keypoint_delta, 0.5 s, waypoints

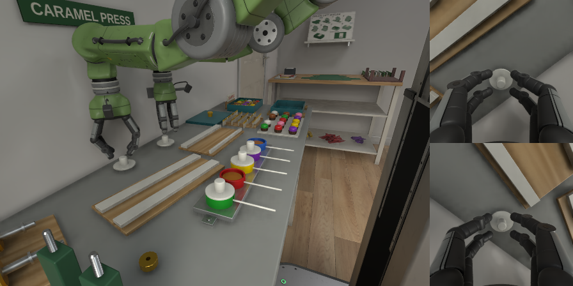R -165 235 719, 0 100 0, 35 0 -94, 31, tips 18 -23 147, 18 24 147, -18 24 147, -18 -24 146. L -259 236 537, 1 100 0, -94 1 -34, 30, tips 18 23 147, 18 -23 147, -18 -23 146, -18 24 147. Base. Camera 298, -1 39 92, 100 3 0

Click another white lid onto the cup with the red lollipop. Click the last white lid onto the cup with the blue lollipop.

R501522498500500507501501498t500501500i500499500m500500500r500499500 L502523499495499500503499504t500499500i500501500m500500500r500499500 B500500500
